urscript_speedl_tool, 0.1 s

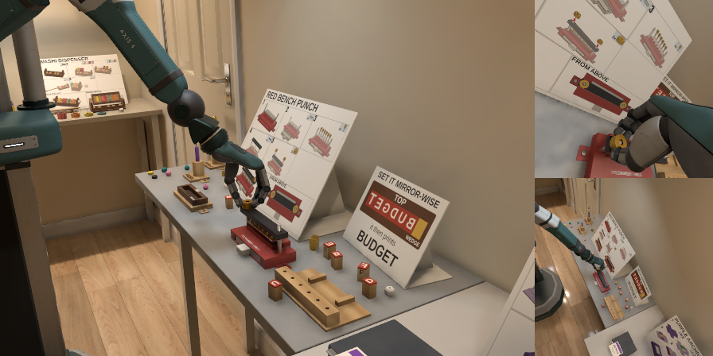R -56 391 1001, 1 100 -8, 100 -1 2, 16, tips 12 31 124, 24 60 125, 7 62 125. Base. Camera 474, -1 32 95, 100 3 0

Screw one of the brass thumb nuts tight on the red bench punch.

speedl(in_tool([0.000, 0.000, 0.000, 0.01, 0.38, 0.52]), a=5)
rq_move(253)
set_thumb([0.000, 0.000, 0.000])
set_index([0.000, 0.000, 0.000])
set_middle([0.000, 0.000, 0.000])
set_base([0.000, 0.000, 0.00])
